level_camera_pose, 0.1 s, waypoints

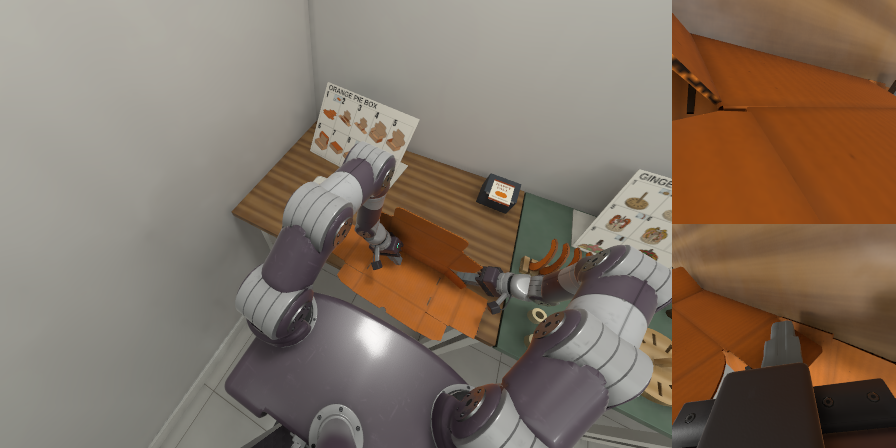R 409 803 304, -56 71 43, 65 70 -31, 0. L 216 823 375, 56 82 -14, 74 -56 -38, 0. Base. Camera 840, 0 84 54, 100 0 0
R602701326444571543565570469000 L554706344556582486574444462000 B500500500

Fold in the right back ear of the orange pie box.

R592701326447570547565570469000 L555707344556582487573444461000
